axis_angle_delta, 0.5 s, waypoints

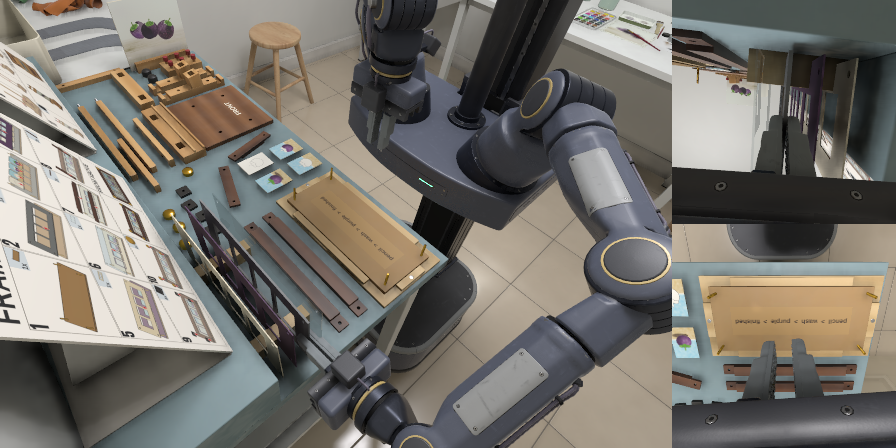R 299 6 219, 0 0 -100, -8 100 0, 13. L 586 165 72, 0 -97 -26, 100 0 -2, 3. Base. Camera 742 344 634, -47 -44 -77, -74 67 7

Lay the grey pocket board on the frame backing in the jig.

right position: 0.0 0.0 0.0
left position: -0.7 -0.2 15.4; rotation: -0.03 1.00 -0.06 5.5; gripper: 0.0
base: 0.0 0.0 0.0
